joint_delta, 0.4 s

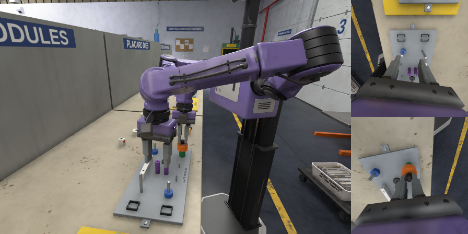R joints 98 5 77 99 -65 -81 53, 387 112 955, 7 14 -99, -90 43 0, 17. L joints 126 51 44 92 86 88 57, 539 318 1015, 0 0 -100, 80 -60 0, 48. Torso joints 785. Base. Camera 624 744 1307, -29 -89 -35, -95 30 2

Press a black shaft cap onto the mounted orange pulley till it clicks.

R489494489490490509494485 L496497501494502498498500 T499 B500500500
